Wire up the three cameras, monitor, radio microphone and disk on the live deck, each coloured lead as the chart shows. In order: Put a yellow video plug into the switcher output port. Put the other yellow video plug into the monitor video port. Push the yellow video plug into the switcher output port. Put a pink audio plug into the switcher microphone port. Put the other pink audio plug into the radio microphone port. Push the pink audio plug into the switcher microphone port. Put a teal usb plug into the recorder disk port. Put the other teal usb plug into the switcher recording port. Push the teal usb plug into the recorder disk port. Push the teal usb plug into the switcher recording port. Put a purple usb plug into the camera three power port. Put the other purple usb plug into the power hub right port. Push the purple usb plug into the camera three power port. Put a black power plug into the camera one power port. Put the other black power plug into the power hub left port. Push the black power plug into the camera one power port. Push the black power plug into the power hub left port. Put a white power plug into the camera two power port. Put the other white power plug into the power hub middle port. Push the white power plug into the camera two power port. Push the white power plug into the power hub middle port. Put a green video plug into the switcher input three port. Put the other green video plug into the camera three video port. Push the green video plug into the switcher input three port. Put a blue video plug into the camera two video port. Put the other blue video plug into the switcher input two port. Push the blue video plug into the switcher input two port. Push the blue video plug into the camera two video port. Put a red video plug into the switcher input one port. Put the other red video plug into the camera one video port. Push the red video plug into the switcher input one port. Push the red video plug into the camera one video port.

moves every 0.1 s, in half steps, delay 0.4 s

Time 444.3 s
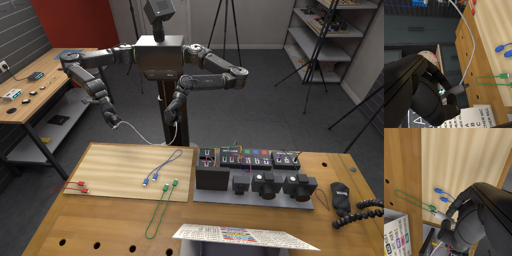C543 R410656427570524433477597511000t515531590i515549592m505538553r491536547l482535543e338618512 L476657429525567430591507540003t515474591i516456592m506462552r491464547l482465543e555638496

Rt501505498i501494497
hold
hold
hold
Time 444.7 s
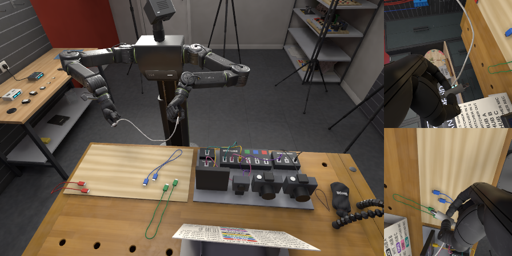C543 R410654428568527432476596514000t514531591i515549592m505538552r491536547l482535543e338616512 L478653427528559425592506539003t516474590i516455592m506462552r491464547l482465543e556636497

hold
hold
hold
hold
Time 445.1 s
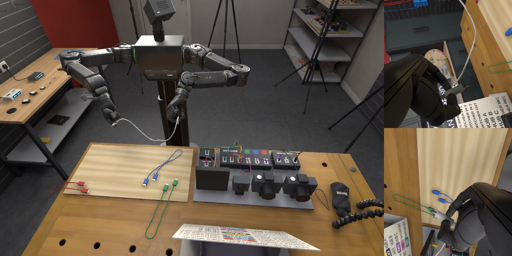C543 R409654428568527432476596514000t515531591i515549592m505538552r491536547l482535543e338616512 L478653427528559425592506539003t516474590i516455592m506462552r491464547l482465543e556636497

hold
B500501501
Rt500506497i501493496 B503507507
B507517517
B512529529
